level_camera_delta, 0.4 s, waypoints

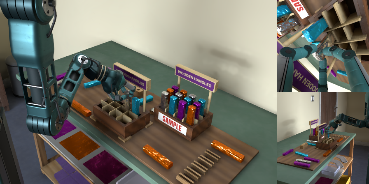R -39 674 1013, 42 82 39, -90 29 34, 20, tips 0 -23 151, 7 4 150, -20 11 151. Base. Camera 834, 1 55 84, 100 -2 0

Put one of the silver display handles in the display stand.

R500515499500500500485t499513494i500499500m513485492 B500500500
